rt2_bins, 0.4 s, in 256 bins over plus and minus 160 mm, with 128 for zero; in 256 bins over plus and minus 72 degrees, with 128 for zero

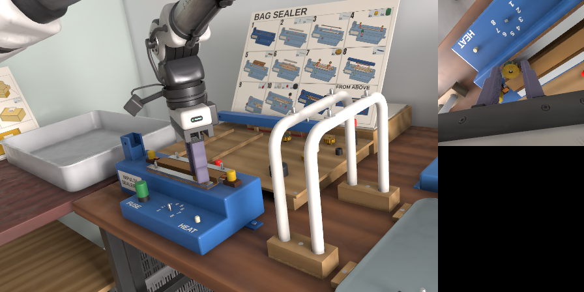R 574 -23 62, 0 0 -100, 57 82 0, 31. Base. Camera 113 -474 328, 71 62 -33, 60 -78 -15

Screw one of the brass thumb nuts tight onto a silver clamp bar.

0 128 128 128 128 128 128 223 128 128 128
